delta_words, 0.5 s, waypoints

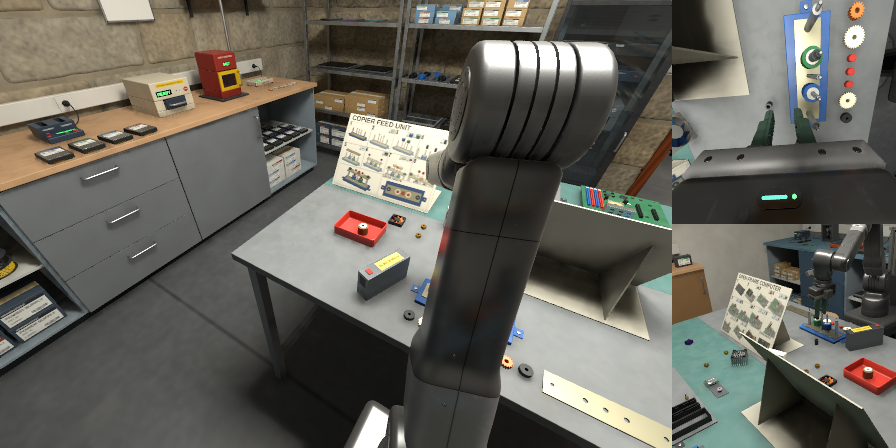R 314 491 532, 11 99 -7, -53 0 -85, 28. Base. Camera 625, 0 61 80, 100 0 0

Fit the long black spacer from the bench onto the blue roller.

R right 10 down 70 away 38 tipaway 4 tipleft 6 B500500500
